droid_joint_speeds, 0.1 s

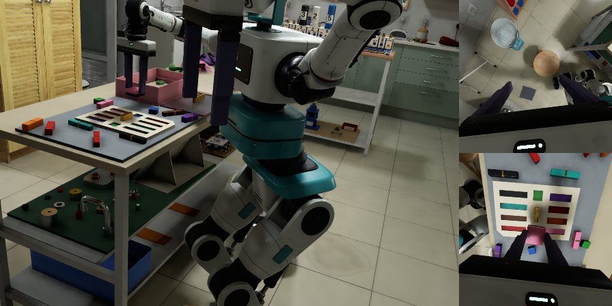R joints 90 78 -73 122 -81 104 7, 350 -349 125, 0 0 -100, 62 -78 0, 47. L joints -13 132 22 74 129 -103 2, 405 472 324, 0 0 -100, 0 -100 0, 128. Torso joints 255. Base. Camera 629 1069 508, -39 -84 -38, -92 38 10

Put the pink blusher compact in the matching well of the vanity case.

[-0.09, 0.72, 0.09, -0.11, -0.01, -0.02, -0.93, 0.67, 0.00, 0.00, 0.00, 0.00, 0.00, 0.00, 0.00, 0.00, 0.000, 0.000, 0.000, 0.00]
